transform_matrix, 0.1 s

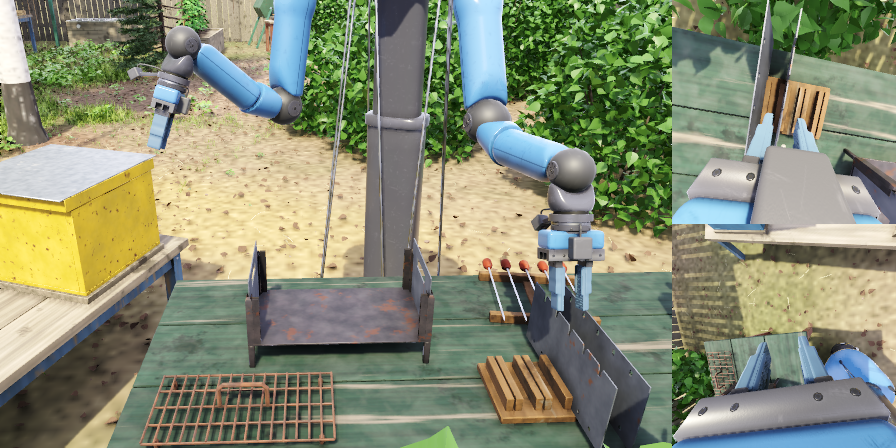R 449 -388 340, 35 -16 -92, -86 -45 -25, 40. L 524 502 178, 31 14 -94, 42 -91 0, 32. Base. Camera 1462 450 687, -85 -34 -40, -38 93 1
right matrix: 0.370 -0.859 0.353 0.449 -0.879 -0.447 -0.165 -0.388 0.299 -0.249 -0.921 0.340; gripper: 0.040
left matrix: 0.849 0.424 0.315 0.524 0.399 -0.906 0.144 0.502 0.346 0.003 -0.938 0.178; gripper: 0.032
base: 0.000 0.000 0.000

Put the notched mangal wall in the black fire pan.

right matrix: 0.370 -0.859 0.353 0.449 -0.879 -0.447 -0.165 -0.387 0.299 -0.249 -0.921 0.340
left matrix: 0.851 0.420 0.315 0.526 0.395 -0.907 0.143 0.503 0.346 0.003 -0.938 0.174
